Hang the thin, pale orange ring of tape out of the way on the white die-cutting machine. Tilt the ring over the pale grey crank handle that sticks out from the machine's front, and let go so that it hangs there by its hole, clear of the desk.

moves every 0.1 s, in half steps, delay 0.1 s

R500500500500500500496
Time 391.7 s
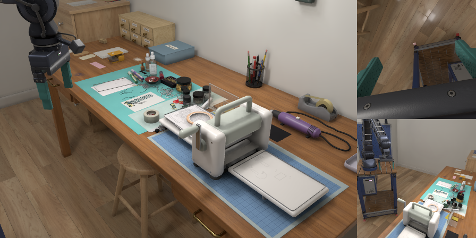C531 R421597446500600500486500401110e316475424

R511504511500496498500
R527514527500492498488
R551524550500486496500
R569534566503482494493
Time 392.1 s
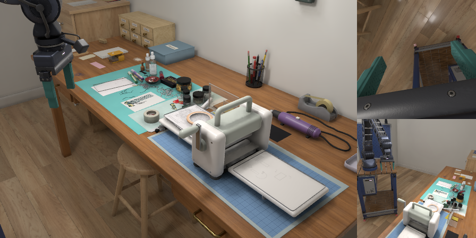C531 R424599449501600500489500401098e317475424

R582540578503478490500
R587544582503476490492
R587544586503474490500
R589542587503474490493
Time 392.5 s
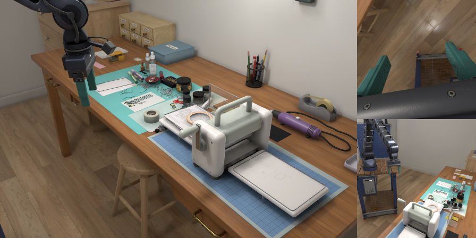C531 R439606463505600502503502400083e331482429

R589542585503476490500
R589542585503476490492
R587542584503476490500
R587542584503476488493
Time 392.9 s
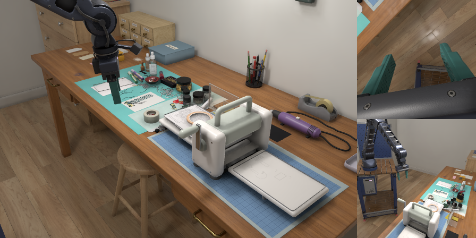C531 R457614480511599505520503402068e349495437

R587542586503476488500
R587544586503476490491
R589542585501474490500
R589542585501474490488
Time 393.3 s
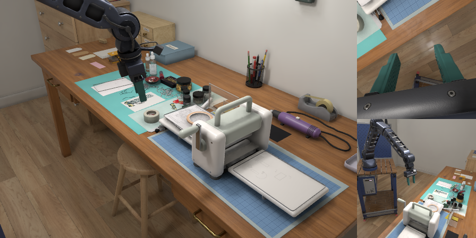C531 R470621493515599508533503406052e358505441

R587542586503476490500
R585546584503478490500
R582548580503480490500
R576550573503480490500
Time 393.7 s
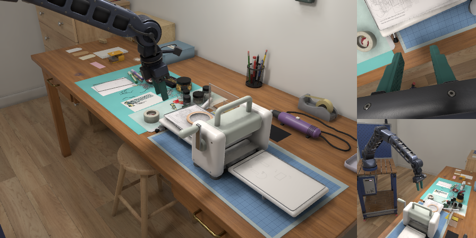C531 R486629508518598512547502412040e371521448

R569554566503482492500
R563558562503486494500
R560564559501490494500
R556570557500492496500
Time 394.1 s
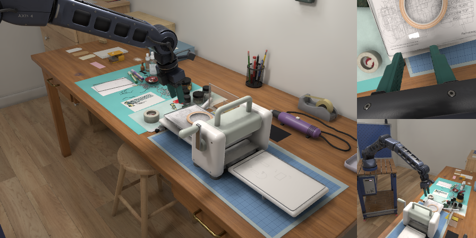C531 R499639520521597515556501417040e381540455

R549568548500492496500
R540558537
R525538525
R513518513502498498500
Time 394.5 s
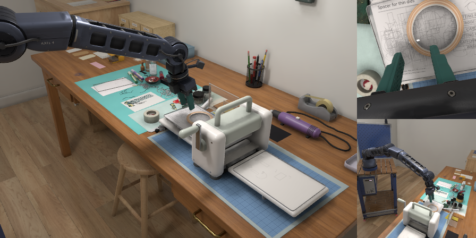C531 R507651529522596516559500420040e387560462

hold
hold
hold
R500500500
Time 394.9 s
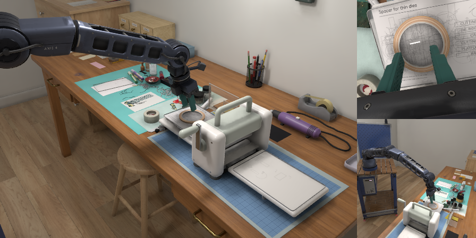C531 R508652530522596517560500420040e388564463

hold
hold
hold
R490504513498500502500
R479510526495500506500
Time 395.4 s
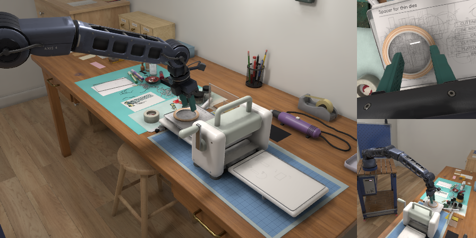C531 R508652530522596517560500420040e388564463

R465518544493500509500
R458522552491500511500
R460520552493500509500
R467518541493500507500
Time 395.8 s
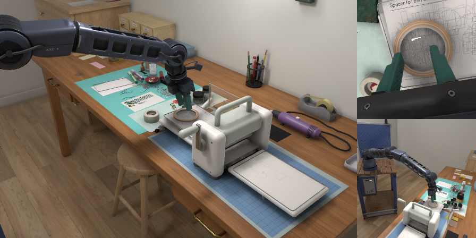C531 R503655536518598513560500420040e387568468

R481508522
R491504511498500504500
hold
hold
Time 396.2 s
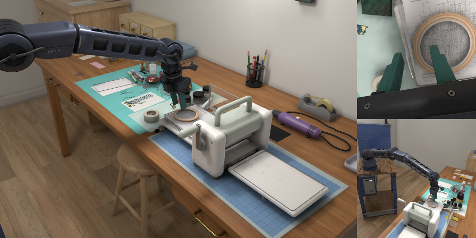C531 R499657541514598510560500420040e385571473

hold
R500508500
R500516500
R500524500
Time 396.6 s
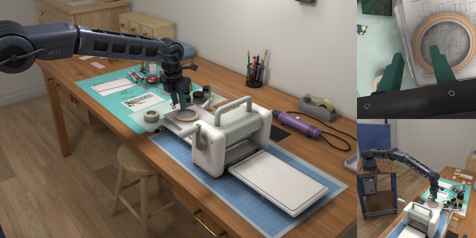C531 R499657541514599510560500420040e386572473

R500522500
R500514500
hold
hold
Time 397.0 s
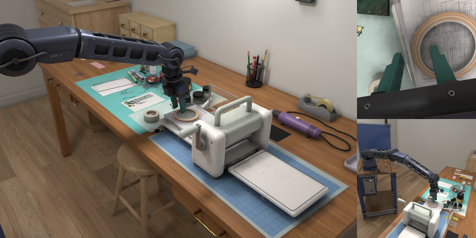C531 R499661541514599510560500420040e386574473

R500500500500500500460
hold
hold
hold
hold
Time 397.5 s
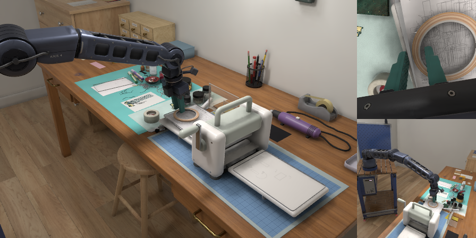C531 R499661541514599510560500420015e386574473

hold
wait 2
R498480498502500498500
R495458493503500494500
R488434481507500491500
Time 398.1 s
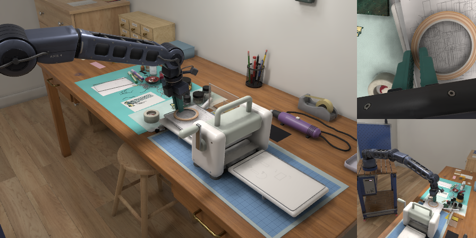C531 R499661541514598511560500420011e386574473

R480428466510500487500
R471434438514500483500
R461448419516500480500
R455464400517500478500
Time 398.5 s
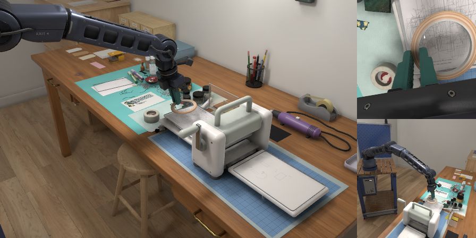C531 R496649536521596516560500420011e382551465

R453470398517500478500
R453472396517500478500
R453472396519500478500
R454472394519500478500
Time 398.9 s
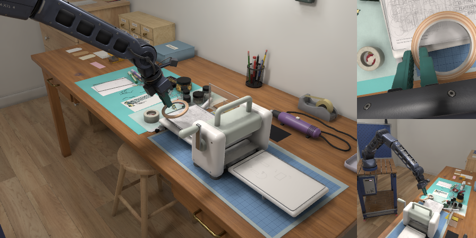C531 R488643518535590526560500420011e375526448

R456472394519500478500
R460474393517500478500
R464476389517500478500
R468478388517500478500
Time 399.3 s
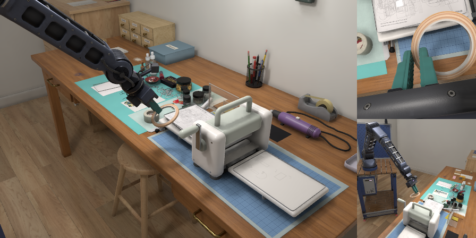C531 R480638499548581535560500420011e368512428

R473482384517500478500
R477484385517498478500
R481486387516498480500
R485488402514500483500
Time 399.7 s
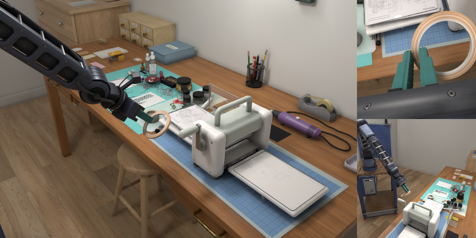C531 R474635478558569543560499420011e365508401

R488488424512500487500
R493494455507500493500
hold
hold
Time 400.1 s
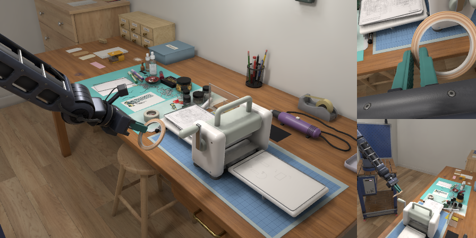C531 R472633463564561547560500420011e363511380

hold
R509500495505500493500
R517498488510500485500
R529500477519500476500
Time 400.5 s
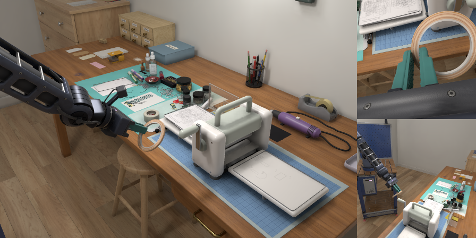C531 R472633463564559548560500420011e363512378

R535498472523498470500
R540496470526498467500
R541494474526500465500
R544494483528500465500
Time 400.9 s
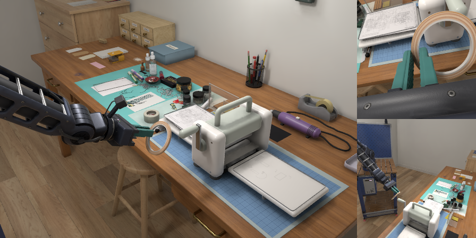C531 R478633458572542555560500420011e367525361

R547498491528500465500
R552500506528500465500
R556502522526500463500
R559506533526500463500
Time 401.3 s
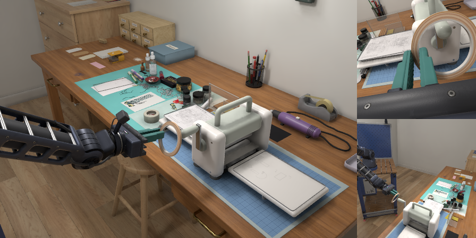C531 R486632456579516560560500420011e372547347

R558508541526500465500
R548514536523500472500
R537516528516500480500
R522518517
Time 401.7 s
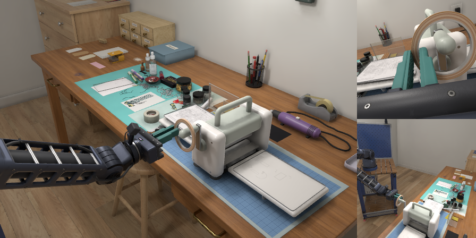C531 R497633463579488560560500420011e383575347

R511518509
R503512506
hold
hold
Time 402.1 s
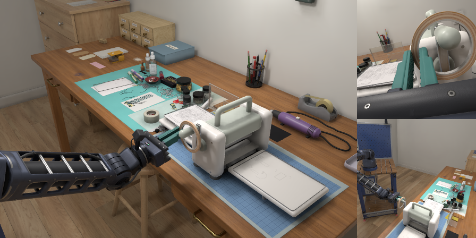C531 R499636465579484559560500420011e384579349

hold
R500500500500500500519
hold
hold
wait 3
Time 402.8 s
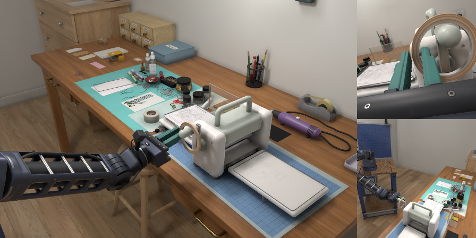C531 R500636465579484559560500420028e384579349

R498500498
R489500491
R476500481500500500503
R459500471
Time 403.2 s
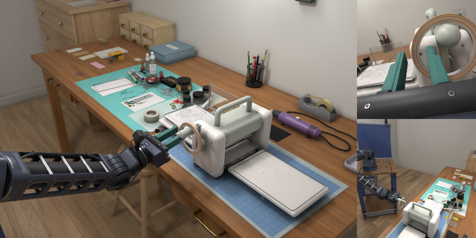C531 R499636464579484559560500420033e383579347

R444500465500500500508
R430498458
R424498459500500500504
R430498464
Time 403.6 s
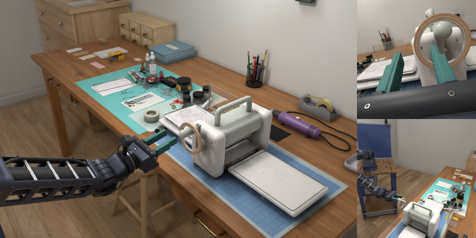C531 R490637459579485559560500420041e379576342

R443500473
R466498484
hold
hold
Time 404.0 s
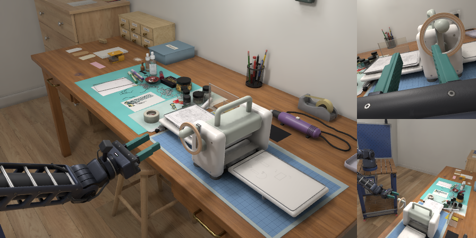C531 R479636453579485559560500420045e374572335

hold
hold
hold
hold
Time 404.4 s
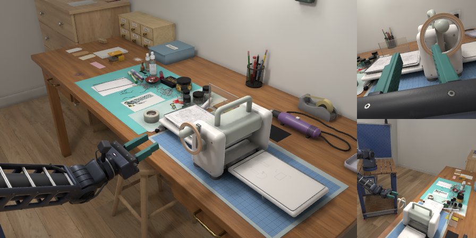C531 R479636453579485559560500420045e374572335

R500500500
hold
hold
hold
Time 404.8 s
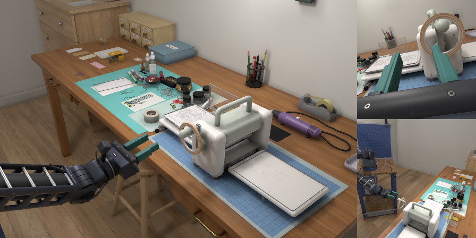C531 R479636453579485559560500420045e374572335

done
